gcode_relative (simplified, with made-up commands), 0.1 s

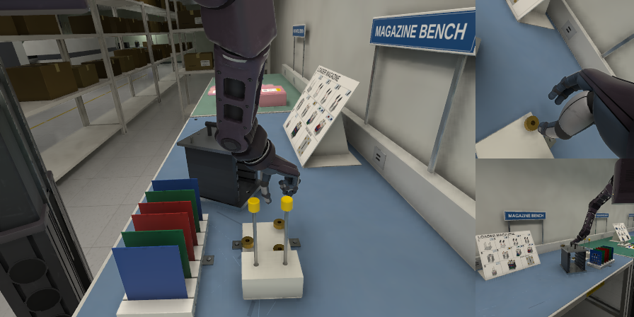R 384 -279 86, 1 0 -100, 100 -3 1, 36, tips 12 15 105, 20 64 105, 5 64 105, -8 34 56, -19 34 49. Base. Camera 78 -677 415, 43 80 -43, 87 -49 -6

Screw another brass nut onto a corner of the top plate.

G91 G1 X-0.4 Y-0.5 Z-2.1 A0.0 B0.0 C0.0 S36.8
